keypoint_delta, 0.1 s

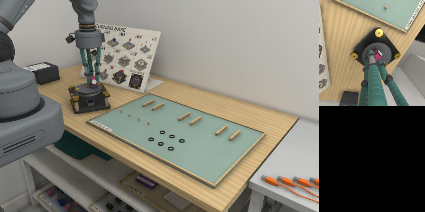R -274 406 1103, 0 100 0, 39 0 -92, 23. Camera 1319, 0 43 90, 100 -1 0

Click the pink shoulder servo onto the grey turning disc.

R500496500509500479491500521
